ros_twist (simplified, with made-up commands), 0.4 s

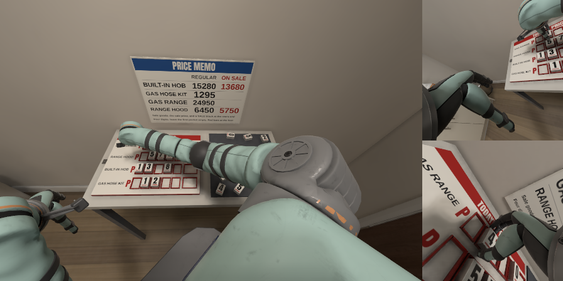R 595 -244 28, -15 -14 -98, 71 -70 -1, 47, tips 13 10 104, 18 71 105, 3 69 105. L 397 82 218, 0 0 -100, -100 0 0, 81, tips 13 10 103, 18 -89 104, 3 -90 105. Base. Head -47 47. Camera 82 -59 631, 42 -50 -76, -73 -69 5

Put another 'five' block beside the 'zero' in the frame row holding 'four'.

right_twist: {linear: {x: -0.001, y: 0.000, z: 0.029}, angular: {x: 0.00, y: 0.00, z: 0.00}}
right_gripper: {position: 0.047}
right_thumb: {thumb_x: 0.000, thumb_y: 0.000, thumb_z: 0.000}
right_index: {index_x: 0.000, index_y: -0.001, index_z: 0.003}
right_middle: {middle_x: 0.000, middle_y: 0.002, middle_z: 0.000}
left_twist: {linear: {x: 0.000, y: 0.000, z: 0.000}, angular: {x: 0.00, y: 0.00, z: 0.00}}
left_gripper: {position: 0.081}
left_thumb: {thumb_x: 0.000, thumb_y: 0.000, thumb_z: 0.000}
left_index: {index_x: 0.000, index_y: 0.000, index_z: 0.000}
left_middle: {middle_x: 0.000, middle_y: 0.000, middle_z: 0.000}
cmd_vel: {linear: {x: 0.000, y: 0.000}, angular: {z: 0.000}}
head: {pan: 0.00, tilt: 0.00}
